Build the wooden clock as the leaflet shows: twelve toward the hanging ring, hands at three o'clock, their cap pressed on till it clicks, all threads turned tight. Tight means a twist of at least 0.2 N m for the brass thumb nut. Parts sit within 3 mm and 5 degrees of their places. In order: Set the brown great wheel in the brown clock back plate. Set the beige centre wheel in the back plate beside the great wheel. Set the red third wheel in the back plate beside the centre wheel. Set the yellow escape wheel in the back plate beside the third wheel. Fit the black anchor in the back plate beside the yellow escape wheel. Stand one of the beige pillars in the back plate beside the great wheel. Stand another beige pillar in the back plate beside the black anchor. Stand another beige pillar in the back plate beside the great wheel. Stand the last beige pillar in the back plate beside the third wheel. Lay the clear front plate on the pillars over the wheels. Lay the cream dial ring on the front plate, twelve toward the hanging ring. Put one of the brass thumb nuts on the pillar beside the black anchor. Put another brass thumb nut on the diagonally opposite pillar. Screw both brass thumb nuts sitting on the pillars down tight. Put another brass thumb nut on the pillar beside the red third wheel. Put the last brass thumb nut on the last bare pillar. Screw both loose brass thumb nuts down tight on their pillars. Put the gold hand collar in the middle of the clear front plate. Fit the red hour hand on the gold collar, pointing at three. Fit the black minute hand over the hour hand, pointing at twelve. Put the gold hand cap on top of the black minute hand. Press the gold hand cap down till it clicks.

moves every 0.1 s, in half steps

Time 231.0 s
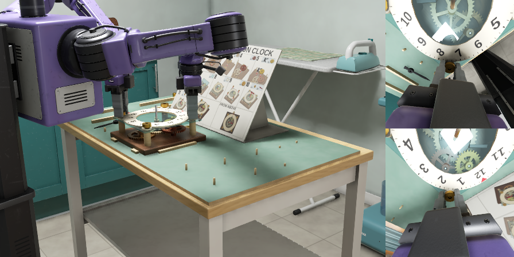C517 R493602613500600500501500600024e514530533 L438602623501600500458500409024e385505674

R500500500500662500500 L500500500500670502500
R500500500500664500500e494470508 L500500500500670502500e493572539
R500500500500664500500 L500502500500670500500
R500500500500662500500e492468508 L500502502500670500500e493570531
R500500500500650500500 L500502502500654500500
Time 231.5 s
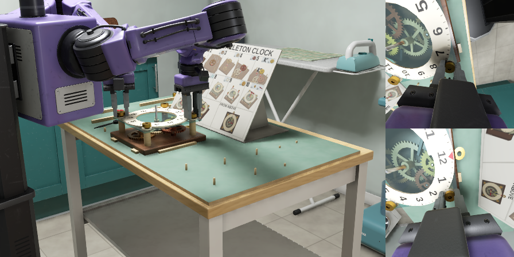C517 R493602613500600500588500548024e513524534 L438602623500600500400500498024e384518681

R500500500500632500500e493474506 L500502502500634500500
R500500500500610500500 L500502502500612500500
R500500500500594500500 L500500502500594500500e498536509
R500500500500578500500 L500500502500578500500
R500500500500564500500 L500500502500564500500
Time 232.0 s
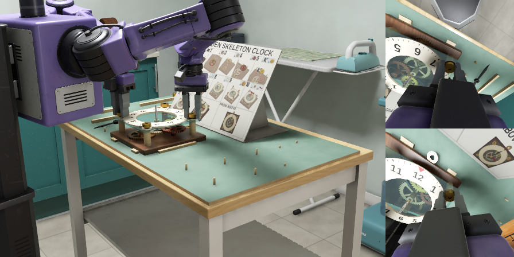C517 R493602613500600500598500480024e511519536 L438602623500600500423500563024e383526684

R500500500500544500500 L500500500500546500500
hold
hold
R500500500500506500500 L500500500500506500504
hold
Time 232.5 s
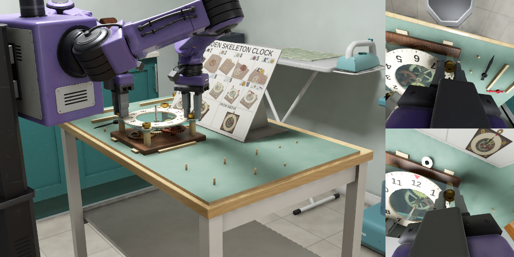C517 R493602613500600500591500459024e511517536 L438602623500600500440500580025e383528684

hold
hold
hold
R500500500500504500516 L500500500500502500515
hold
hold
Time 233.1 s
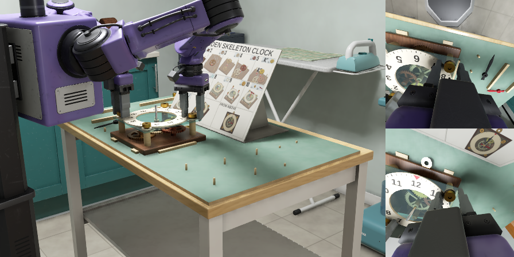C517 R494602613500600500590500457040e511517536 L438602623500600500441500580040e383528684

hold
R500494500 L500496498
R500484500 L500484498
R500466500e498492490 L500462500
R500444500e495484487 L500434500e487464497
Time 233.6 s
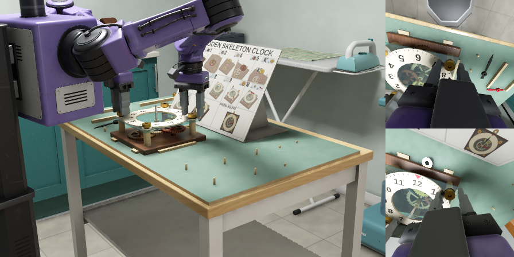C517 R494600613500600500590500457040e510517536 L438599623500600500441500581040e383527684

R508430490e493482473 L489420513500486500500e467454502
R532432463e494488442 L461430544500450500500e425450514
R559446436e495504413 L434456576500420500500e384460524
R578466415498500500500e497522394 L417490598500410500500e357484531
R583484408e495534394 L409514607500418500500e348508527
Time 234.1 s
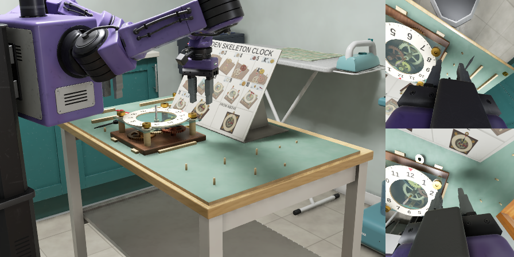C517 R500589606500600501590500457040e510516524 L431589632501600500419501559040e369519687

R578502413e494540407 L407530609500428500500e346530519
R565514429e493538428 L407538609500434502500
R542526453 L407540609500434502500
R524528473 L407542609500436502500
R510522489 L405540610500436502500
